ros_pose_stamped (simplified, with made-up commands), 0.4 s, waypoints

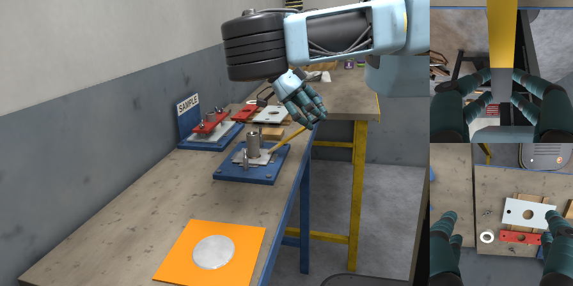R 317 -393 224, 0 0 -100, 0 100 0, 112, tips 19 -66 131, 19 66 131, -19 66 131, -19 -66 131. L 238 56 120, -63 6 -77, -10 -99 0, 22, tips 18 19 130, 19 -19 130, -19 -18 130, -19 19 130. Base. Camera 236 839 378, 30 -88 -37, -95 -28 -10
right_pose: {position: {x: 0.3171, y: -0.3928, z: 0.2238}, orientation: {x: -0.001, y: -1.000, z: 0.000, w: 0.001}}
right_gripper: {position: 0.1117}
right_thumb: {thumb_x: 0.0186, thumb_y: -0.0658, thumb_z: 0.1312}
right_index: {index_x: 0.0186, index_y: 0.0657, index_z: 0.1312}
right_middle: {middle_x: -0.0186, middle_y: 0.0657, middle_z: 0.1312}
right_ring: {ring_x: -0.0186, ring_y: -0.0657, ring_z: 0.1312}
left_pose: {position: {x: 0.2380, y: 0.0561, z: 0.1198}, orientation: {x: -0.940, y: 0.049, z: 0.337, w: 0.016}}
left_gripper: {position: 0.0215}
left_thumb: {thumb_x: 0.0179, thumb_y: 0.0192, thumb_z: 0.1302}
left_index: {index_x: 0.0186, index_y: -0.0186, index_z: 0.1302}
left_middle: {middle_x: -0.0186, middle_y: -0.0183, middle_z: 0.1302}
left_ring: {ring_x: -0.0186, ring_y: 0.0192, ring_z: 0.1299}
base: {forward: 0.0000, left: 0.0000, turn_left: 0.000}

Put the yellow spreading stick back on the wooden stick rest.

right_pose: {position: {x: 0.3168, y: -0.3933, z: 0.2237}, orientation: {x: -0.001, y: -1.000, z: 0.000, w: 0.001}}
left_pose: {position: {x: 0.3066, y: 0.0425, z: 0.1186}, orientation: {x: -0.939, y: 0.050, z: 0.340, w: 0.015}}
left_gripper: {position: 0.0066}
left_thumb: {thumb_x: 0.0180, thumb_y: 0.0009, thumb_z: 0.1233}
left_index: {index_x: 0.0186, index_y: 0.0090, index_z: 0.1171}
left_middle: {middle_x: -0.0186, middle_y: 0.0143, middle_z: 0.1105}
left_ring: {ring_x: -0.0176, ring_y: -0.0139, ring_z: 0.1102}
